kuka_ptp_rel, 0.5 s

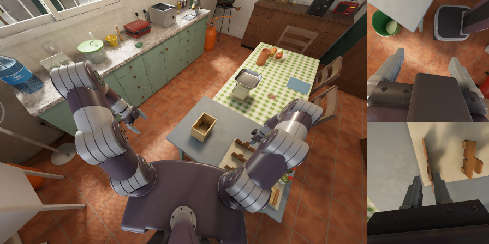R joints 36 56 20 82 1 22 -96, 405 -441 142, 0 1 -100, -85 52 1, 26. L joints 33 22 29 99 24 48 -150, 361 299 307, -5 -40 -92, -99 14 0, 94. Torso joints 867. Base. Camera 11 7 948, 52 6 -85, 11 -99 0

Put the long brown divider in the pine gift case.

R: PTP_REL {A1 -0.11, A2 2.22, A3 0.43, A4 -1.41, A5 -1.07, A6 -1.52, A7 0.61}
